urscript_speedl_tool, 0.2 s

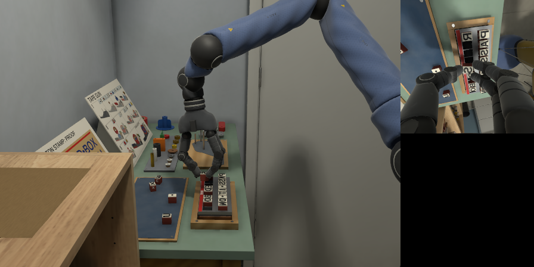R 5 424 1026, 12 98 -13, 96 -15 -22, 17, tips 0 -20 176, 15 20 178, -15 19 178. Base. Camera 523, 0 29 96, 100 1 0

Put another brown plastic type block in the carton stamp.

speedl(in_tool([0.013, 0.028, 0.021, -0.08, 0.09, -0.61]), a=5)
rq_move(252)
set_thumb([0.000, 0.000, 0.000])
set_index([0.000, 0.000, 0.000])
set_middle([0.000, 0.000, 0.000])
set_base([0.000, 0.000, 0.00])
